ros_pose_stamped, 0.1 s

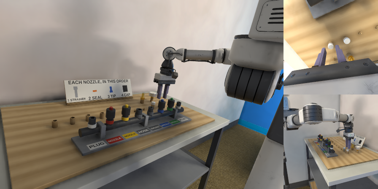R 667 -132 74, 0 0 -100, 7 100 0, 31. Base. Camera 76 496 312, 74 -61 -28, -60 -79 14
pose: {position: {x: 0.6667, y: -0.1324, z: 0.0740}, orientation: {x: 0.033, y: 0.999, z: -0.002, w: 0.001}}
gripper: {position: 0.0310}
base: {forward: 0.0000, left: 0.0000, turn_left: 0.000}

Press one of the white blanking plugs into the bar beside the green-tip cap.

pose: {position: {x: 0.6667, y: -0.1319, z: 0.0587}, orientation: {x: 0.034, y: 0.999, z: -0.002, w: 0.001}}
base: {forward: -0.0001, left: -0.0001, turn_left: 0.000}
